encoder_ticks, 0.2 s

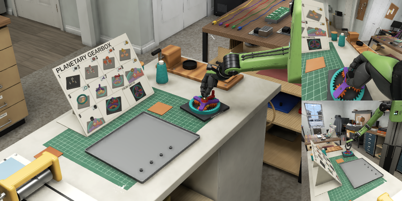R joints -14 39 97 -58 98, 422 -456 83, 34 11 -93, 31 -95 1, 20, tips 16 29 124, 24 64 125, 6 64 125, -10 43 56. Torso joints 907. Base. Camera 204 1201 1060, 23 -83 -52, -97 -23 -6
1884,2492,3149,1391,3161,20,16,29,124,24,64,125,6,64,125,-10,43,56,907,0,0,2048

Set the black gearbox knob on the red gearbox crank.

1898,2484,3150,1357,3139,5,17,49,117,22,54,122,6,54,121,-10,42,56,907,0,0,2048
